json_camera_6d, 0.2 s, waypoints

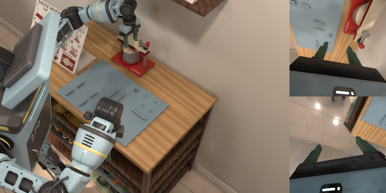R -122 175 1213, -5 63 77, 15 -76 63, 110. L -72 -286 1730, 3 68 73, 63 -58 51, 60. Base. Camera 1450, 5 -63 -77
{"right": {"position": [-0.122, 0.175, 1.213], "rotation": [-0.987, -0.147, 0.060, 0.152, -0.762, 0.629], "gripper": 0.110}, "left": {"position": [-0.072, -0.286, 1.730], "rotation": [-0.775, -0.448, 0.446, 0.631, -0.580, 0.514], "gripper": 0.060}, "base": [0.000, 0.000, 0.000]}

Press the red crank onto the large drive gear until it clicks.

{"done": true}
